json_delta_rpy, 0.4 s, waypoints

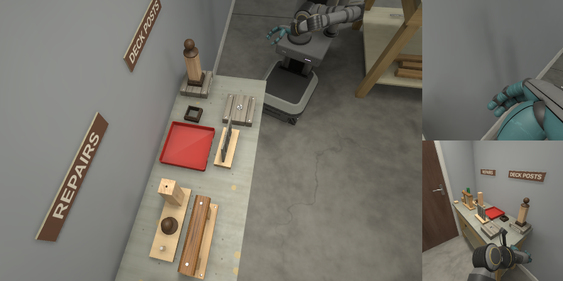R 419 -62 971, 63 -50 -59, -71 -68 -18, 50, tips 13 8 104, 18 70 105, 3 70 105. Base. Camera 1405 265 1879, -35 -29 -89, -52 85 -8

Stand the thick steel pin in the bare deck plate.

{"arm": {"position": {"x": -0.2, "y": 0.6, "z": 102.1}, "rotation": {"roll": -0.1, "pitch": 0.0, "yaw": 0.0}, "grip": 0.61, "thumb": {"thumb_x": 0.3, "thumb_y": -0.1, "thumb_z": 0.2}, "index": {"index_x": 0.0, "index_y": 0.1, "index_z": 0.0}, "middle": {"middle_x": 0.0, "middle_y": 0.1, "middle_z": 0.0}}}
